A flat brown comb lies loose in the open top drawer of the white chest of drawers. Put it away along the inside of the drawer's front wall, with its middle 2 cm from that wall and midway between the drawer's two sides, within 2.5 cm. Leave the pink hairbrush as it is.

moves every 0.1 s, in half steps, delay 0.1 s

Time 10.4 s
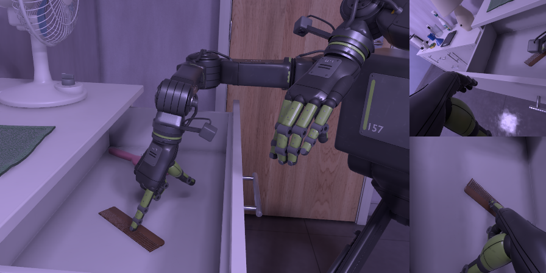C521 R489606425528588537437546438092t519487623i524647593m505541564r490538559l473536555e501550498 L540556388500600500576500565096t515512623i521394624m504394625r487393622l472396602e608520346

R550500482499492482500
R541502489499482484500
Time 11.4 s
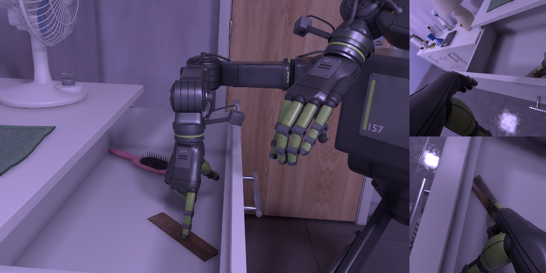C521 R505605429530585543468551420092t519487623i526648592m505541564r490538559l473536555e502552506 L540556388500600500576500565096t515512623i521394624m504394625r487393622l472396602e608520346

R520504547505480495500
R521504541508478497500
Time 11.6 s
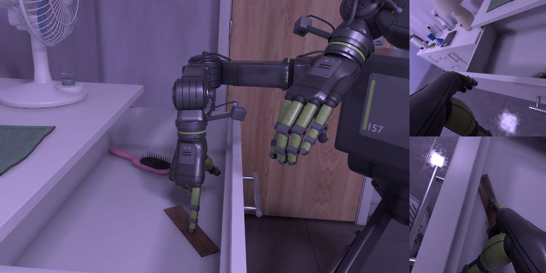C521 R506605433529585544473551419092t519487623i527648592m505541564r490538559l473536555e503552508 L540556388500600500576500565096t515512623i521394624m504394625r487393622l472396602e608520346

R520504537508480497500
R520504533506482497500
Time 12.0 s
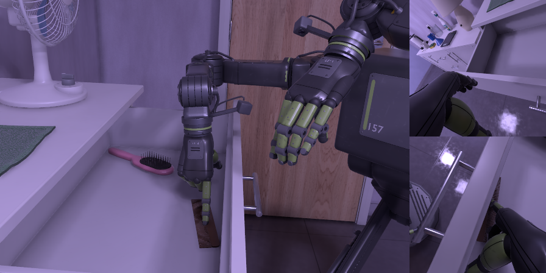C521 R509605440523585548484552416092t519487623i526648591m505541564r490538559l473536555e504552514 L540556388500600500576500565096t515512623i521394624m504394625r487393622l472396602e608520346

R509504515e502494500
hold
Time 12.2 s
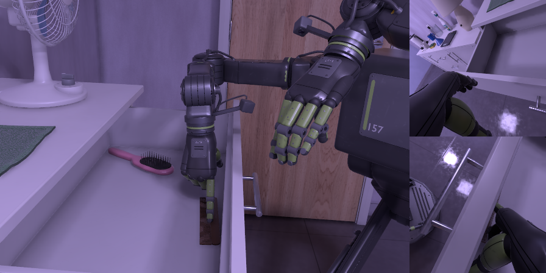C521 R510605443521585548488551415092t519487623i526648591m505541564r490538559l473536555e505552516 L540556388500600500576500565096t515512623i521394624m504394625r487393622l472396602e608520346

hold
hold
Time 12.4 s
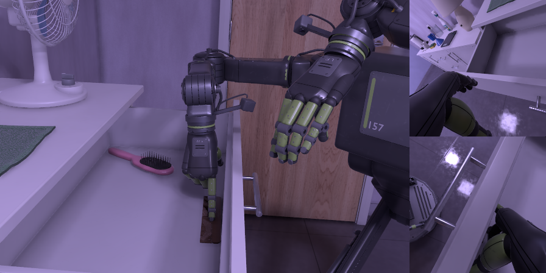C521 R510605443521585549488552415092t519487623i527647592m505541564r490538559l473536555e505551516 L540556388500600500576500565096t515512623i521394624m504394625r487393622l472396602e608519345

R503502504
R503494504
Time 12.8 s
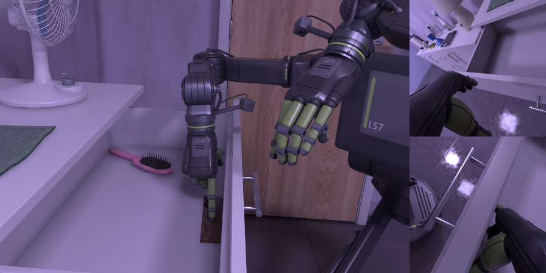C521 R510604443521584550489552416091t519487623i527646594m505541564r490538559l473536555e505551516 L540556388500600500576500565096t515512623i521394624m504394625r487393622l472396602e608519345

R490440500504502499500
R488424500500504502500
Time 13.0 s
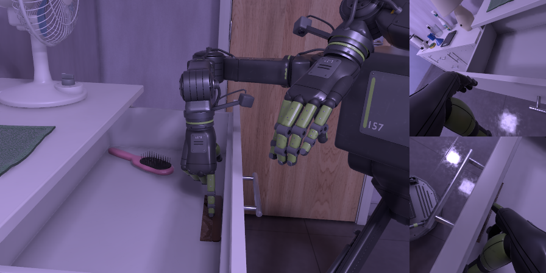C521 R509600443522583551489554416091t519487623i527645596m505541564r490538559l473536555e505549515 L540556388500600500576500565096t515512623i521394624m504394625r487393622l472396602e608519345

R484414503498506502500
R483410507495508505500
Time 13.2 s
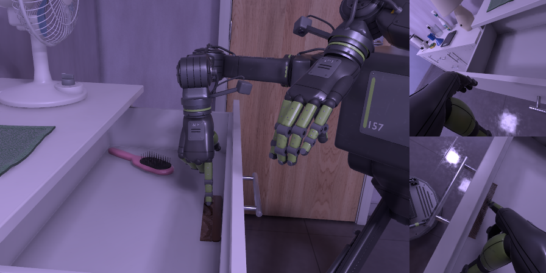C521 R507594443522584550487554417091t519487623i527645596m505541564r490538559l473536555e504548515 L540556388500600500576500565096t515512623i521394624m504394625r487393622l472396602e608519345

R482414511493512509500
R482418515490514514500
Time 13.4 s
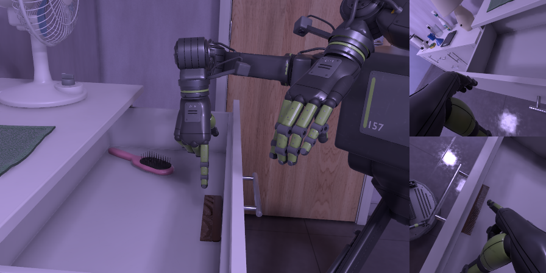C521 R505584444522585548484552416091t519487623i527645596m505541564r490538559l473536555e505545515 L540556388500600500576500565096t515512623i521394624m504394625r487393622l472396602e608519345

R484424515488516514500
R486434514490514514500
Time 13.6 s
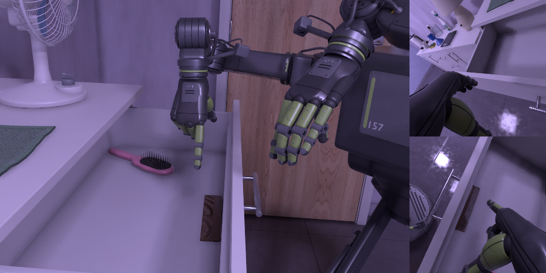C521 R503576445520588544477548415091t519487623i527645596m505541564r490538559l473536555e506543517 L540556388500600500576500565096t515512623i521394624m504394625r487393622l472396602e608519345

R488446514492512513500e509480517
R491460510492510512500
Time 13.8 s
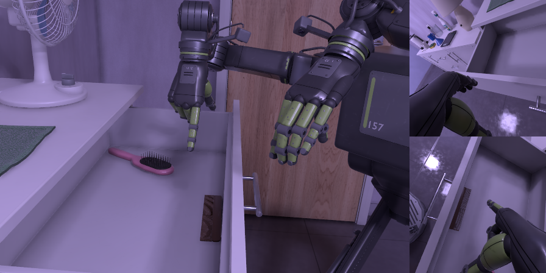C521 R501568447518590539470543415091t519487623i527645596m505541564r490538559l473536555e506541519 L540556388500600500576500565096t515512623i521394624m504394625r487393622l472396602e608519345

R493470505493508509500
R496484503
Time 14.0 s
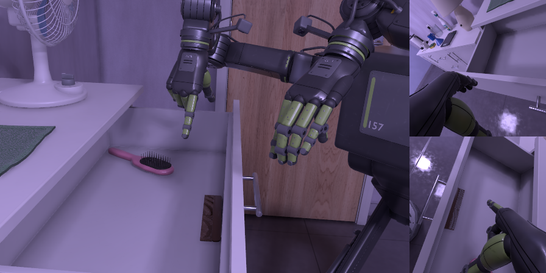C521 R499564448515592535465539415091t519487623i527645596m505541564r490538559l473536555e507539521 L540556388500600500576500565096t515512623i521394624m504394625r487393622l472396602e608519345

hold
hold
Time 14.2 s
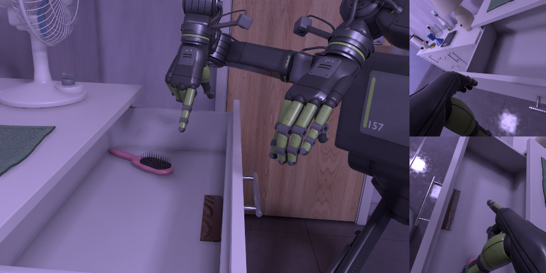C521 R499562448514593534462537415091t519487623i527645596m505541564r490538559l473536555e508539521 L540556388500600500576500565096t515512623i521394624m504394625r487393622l472396602e608519345

hold
Ri499496505m500499504r500500501
R504496499t498500501i497484516m500500524r500496511l502498504
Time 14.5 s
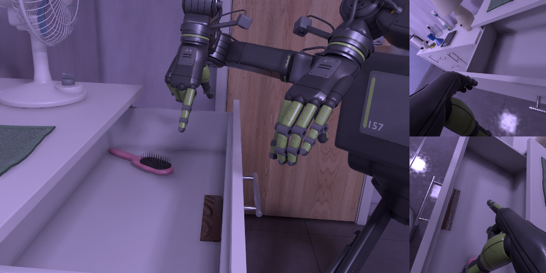C521 R499562448514593534462537415090t519487623i527644597m505540565r490538559l473536555e508539521 L540556388500600500576500565096t515512623i521394624m504394625r487393622l472396602e608519345

Rt497500500i495472523m499526552r499507542l504498526
Rt496500500i496472520m499559554r496540561l503521549
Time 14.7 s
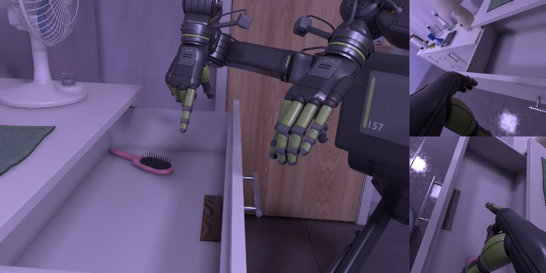C521 R499562448514593534462537415083t518488623i524630611m505541592r490533575l474532562e508539521 L540556388500600500576500565096t515512623i521394624m504394625r487393622l472396602e608519345

Ri497480512m499557534r497565549l499561545
Ri499487506m500537509r498561520l495564523
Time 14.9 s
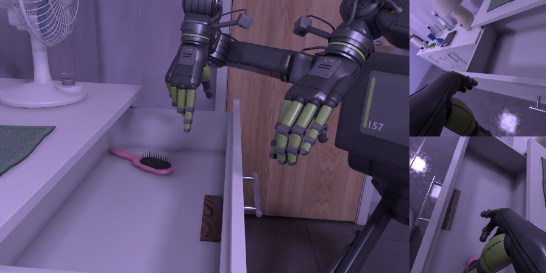C521 R499562448514593534462537415096t515487623i522613621m504588625r487571622l478556605e508539521 L540556388500600500576500565096t515512623i521394624m504394625r487393622l472396602e608519345

Rm500519500l494547498
Rr501514497l499514495
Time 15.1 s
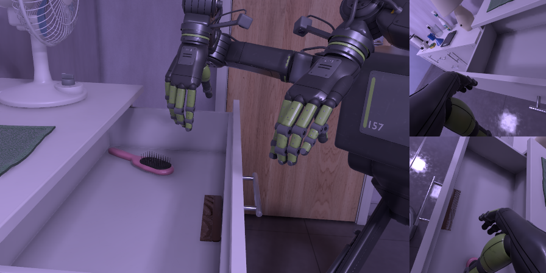C521 R499562448514593534462537415096t515487623i521607624m504600626r487601623l473597606e508539521 L540556388500600500576500565096t515512623i521394624m504394625r487393622l472396602e608519345

Rl499508496
hold
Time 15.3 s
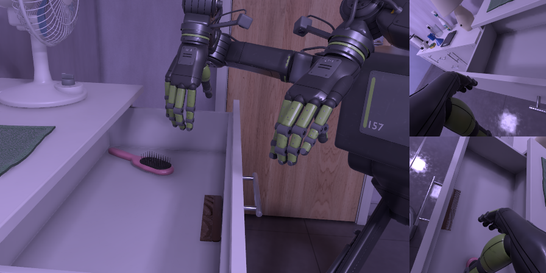C521 R499562448514593534462537415096t515487623i521607624m504606626r488606622l473599605e508539521 L540556388500600500576500565096t515512623i521394624m504394625r487393622l472396602e608519345

hold
Rr500501500
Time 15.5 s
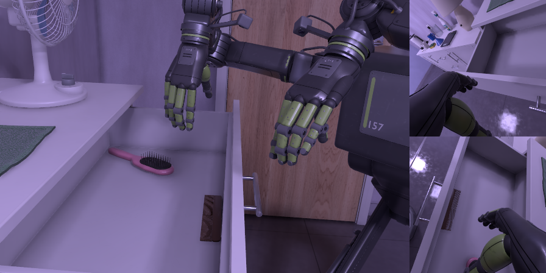C521 R499562448514593534462537415096t515487623i521606624m504607626r488606621l472604602e508539521 L540556388500600500576500565096t515512623i521394624m504394625r487393622l472396602e608519345

hold
hold
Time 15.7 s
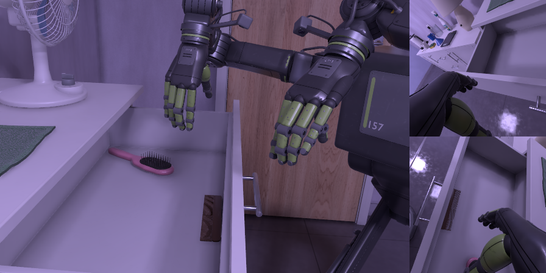C521 R499562448514593534462537415096t515487623i521606624m504607626r488607621l472605602e508539521 L540556388500600500576500565096t515512623i521394624m504394625r487393622l472396602e608519345

hold
hold
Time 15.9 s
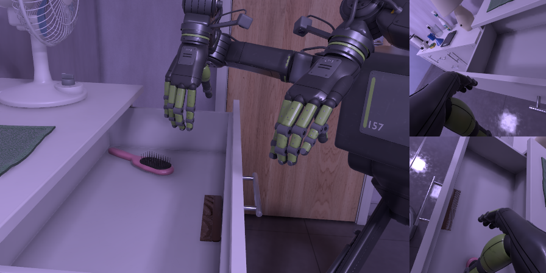C521 R499562448514593534462537415096t515487623i521606624m504607626r488607621l472605602e508539521 L540556388500600500576500565096t515512623i521394624m504394625r487393622l472396602e608519345

hold
hold
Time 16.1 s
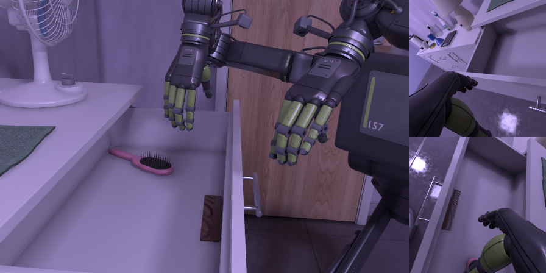C521 R499562448514593534462537415096t515487623i521606624m504607626r488607621l472605602e508539521 L540556388500600500576500565096t515512623i521394624m504394625r487393622l472396602e608519345

hold
hold
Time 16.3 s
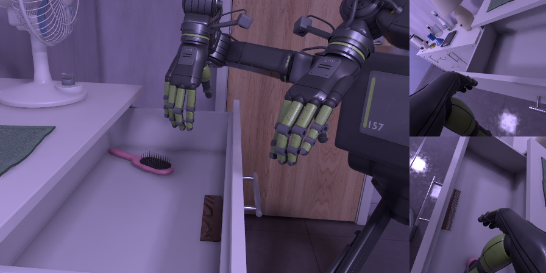C521 R499562448514593534462537415096t515487623i521606624m504607626r488607621l472605602e508539521 L540556388500600500576500565096t515512623i521394624m504394625r487393622l472396602e608519345

done
